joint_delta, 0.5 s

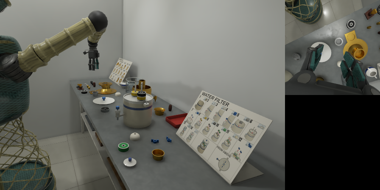R joints 129 34 55 106 -61 -74 -55, 707 -115 273, 0 0 -100, 93 38 0, 63. Torso joints 550. Base. Camera -368 -1371 557, 79 54 -31, 57 -82 4

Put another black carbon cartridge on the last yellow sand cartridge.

R425404516480466567486500 B500500500
